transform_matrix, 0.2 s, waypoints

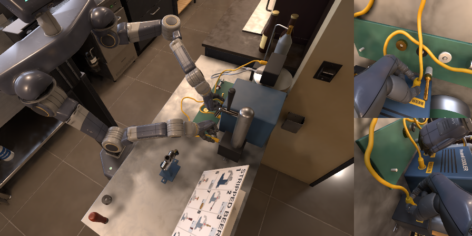R 676 -6 57, 64 -9 -76, 13 99 0, 4, tips 16 34 124, 16 59 125, 7 45 63, -10 42 56, -22 42 51. L 662 204 58, 77 46 -44, 17 52 84, 4, tips 16 -32 124, 16 -58 125, 7 -45 63, -10 -43 56, -22 -42 51. Base. Camera 752 -451 893, -28 49 -83, 92 37 -9
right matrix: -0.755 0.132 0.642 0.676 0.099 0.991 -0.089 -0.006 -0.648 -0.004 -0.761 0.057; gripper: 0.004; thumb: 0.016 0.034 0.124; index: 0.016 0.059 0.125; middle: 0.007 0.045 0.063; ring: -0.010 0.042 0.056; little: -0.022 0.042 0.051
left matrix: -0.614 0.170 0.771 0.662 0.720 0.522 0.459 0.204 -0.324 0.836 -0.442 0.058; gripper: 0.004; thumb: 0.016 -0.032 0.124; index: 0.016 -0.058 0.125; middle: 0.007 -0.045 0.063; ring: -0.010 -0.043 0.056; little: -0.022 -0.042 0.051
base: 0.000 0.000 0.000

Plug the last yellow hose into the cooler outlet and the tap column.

right matrix: -0.755 0.132 0.643 0.682 0.099 0.991 -0.088 -0.009 -0.649 -0.003 -0.761 0.058; gripper: 0.000; thumb: 0.018 0.065 0.110; index: 0.022 0.030 0.110; ring: -0.011 0.042 0.056; little: -0.021 0.041 0.052
left matrix: -0.613 0.168 0.772 0.668 0.720 0.521 0.459 0.204 -0.325 0.837 -0.440 0.060; gripper: 0.000; thumb: 0.021 -0.064 0.109; index: 0.023 -0.027 0.109
